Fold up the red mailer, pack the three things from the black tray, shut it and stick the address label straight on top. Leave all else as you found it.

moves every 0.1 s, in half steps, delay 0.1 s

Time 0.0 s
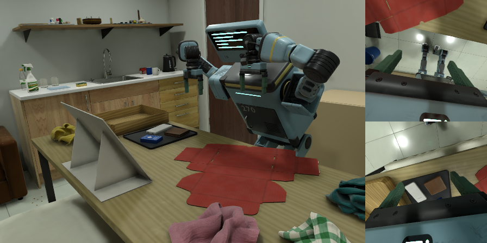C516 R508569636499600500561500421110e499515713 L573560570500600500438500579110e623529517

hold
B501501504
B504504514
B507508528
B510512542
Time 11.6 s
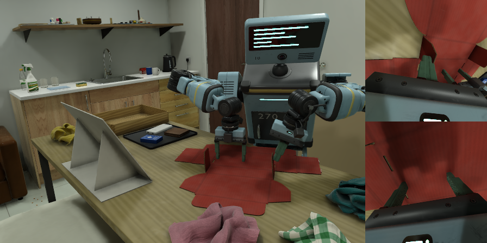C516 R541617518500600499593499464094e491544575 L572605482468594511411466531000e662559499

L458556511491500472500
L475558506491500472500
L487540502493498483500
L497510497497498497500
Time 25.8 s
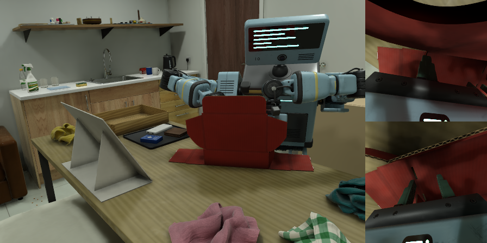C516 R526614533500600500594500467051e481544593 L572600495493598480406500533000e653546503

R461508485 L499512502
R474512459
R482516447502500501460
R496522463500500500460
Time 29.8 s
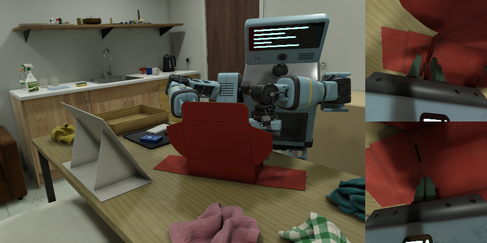C516 R505617503500600501590500457003e488550577 L561598476496599490408500538024e634552509

L565494484503500499500e566490474
L584508478505500497500e581492473
L591514476507500498500
L587522474507500498500
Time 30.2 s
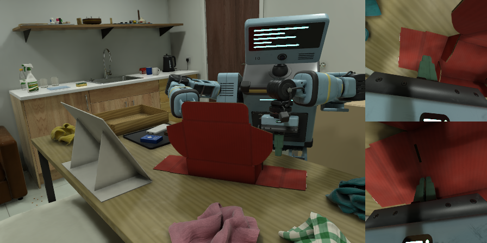C516 R505617503500600501590500457003e488549577 L576597472497600492408500538000e647549504

L579532478508500496500
L572542480508500496500
L566550480508500496500
L554554484508500496500e541524493
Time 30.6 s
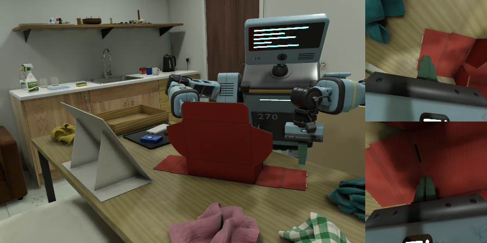C516 R505617503500600501590500457003e488550577 L593604467498600497408500538000e663553500

L540554488e531520496
L524548491e520520496
L511540493e509520497
L503536497e503516499
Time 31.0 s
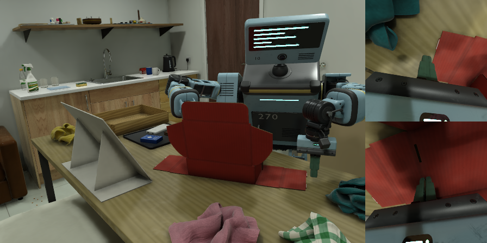C516 R505617503500600501590500457003e488549577 L601615465500600500408500538000e670557499

L499524497
L499516497
L500514500
hold
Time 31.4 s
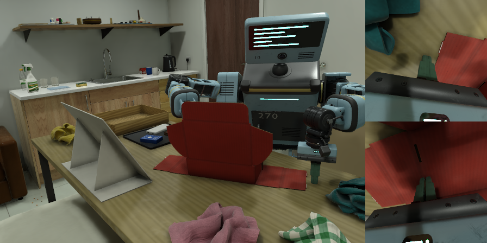C516 R505617503500600501590500457003e488549577 L601619465500600500408500538000e670560498

L498508499
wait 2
L484506503
L471506505
L466504506
L475502504
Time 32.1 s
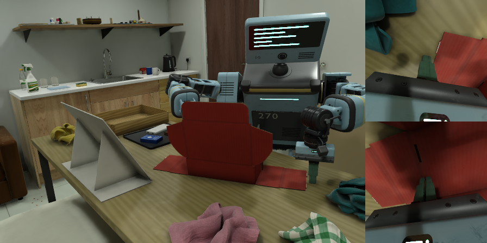C516 R505617503500600501590500457003e488549577 L598619466501600500408501538000e667560499

L484498503
L489494502501502503500
L486482504504502508500
L484472505506502515500
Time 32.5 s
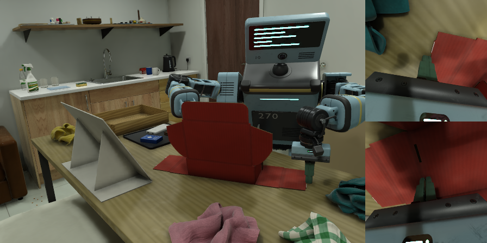C516 R505617503500600501590500456003e488549577 L597619466501600500408501539000e666560499

L476464509512500527500
L468460513516500539500
L454464518519502549500e537516498
L441472524519502549500
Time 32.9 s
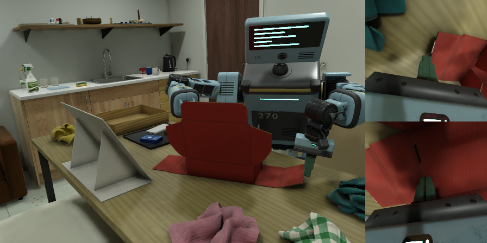C516 R504617503500600501590500456003e488549577 L594610467480598508410478537000e674561498

L436486527516502539500
L447490520511500525500
L456476517506500513500
L456460517503500505510
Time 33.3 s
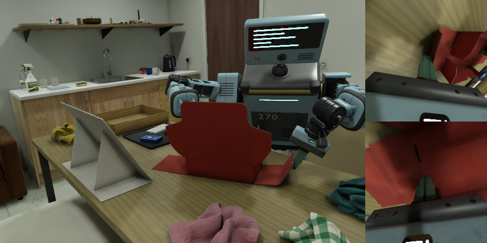C516 R504617503500600501590500456003e487549577 L584607471459589517418455535000e674565498

L452458518499500502509
L454466518499500502522
L457476515
L459486516500500500537
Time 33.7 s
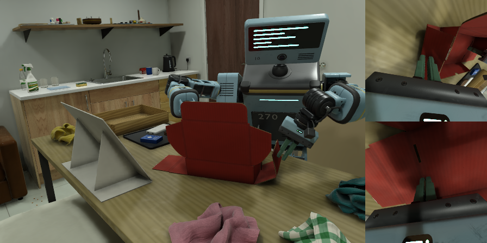C516 R504617503500600501590500456003e488549577 L575599475457588518419453534013e667562498

L459496514499500497500e466488506
L459500514499500496529e459484507
L457504515499500496500
L459506516499500496500
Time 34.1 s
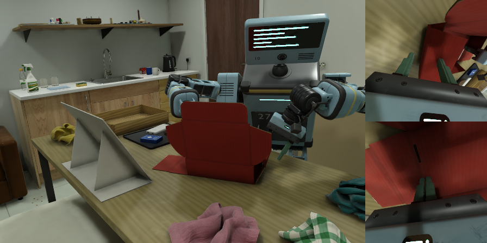C516 R504617503500600501590500456003e488549577 L567597479458589518418454534063e660559499

L473508510
hold
hold
hold
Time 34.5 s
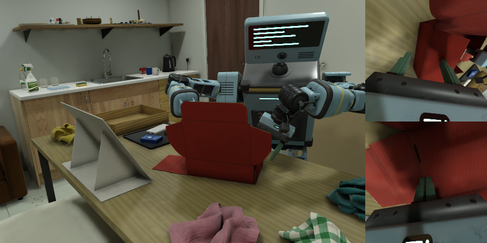C516 R504617503500600500590500456003e488549577 L561597481459590517417456535070e654559501

L487506502499500497500
L475512506497500495497
L470516509497500495500
L472516507
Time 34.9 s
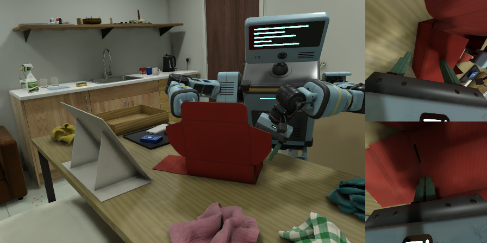C516 R504617503500600501590500456003e488549577 L559598482461590517417457535066e651559501

L474518508498500499500
L478520508494498498493
L488528504486496491500
L499536497478494484494
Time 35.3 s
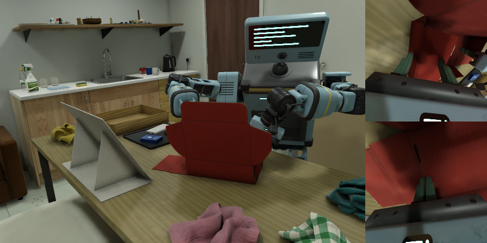C516 R504617503500600501590500456003e488549577 L553601484462591514416459535059e646559503

L502540494468494481500
L504546495462492481488
L509542492457492483500e492472506
L506538494456496487490
